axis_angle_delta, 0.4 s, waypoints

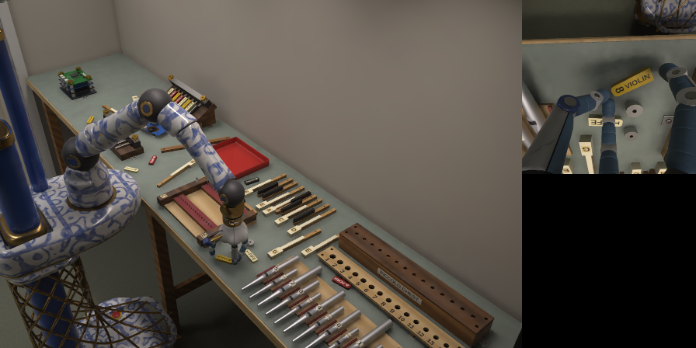R 321 -450 22, -1 1 -100, 51 86 1, 47, tips 0 -8 147, 66 38 147, -8 4 147. Base. Camera -303 -1464 1153, 48 67 -57, 81 -59 -2

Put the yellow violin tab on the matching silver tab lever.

position: 0.0 0.0 -0.8; rotation: -0.41 -0.16 -0.90 0.2; gripper: 4.4; thumb: 0.0 -0.1 0.0; index: -0.2 -0.1 0.0; middle: 0.3 0.0 -0.1
base: 0.0 0.0 0.0
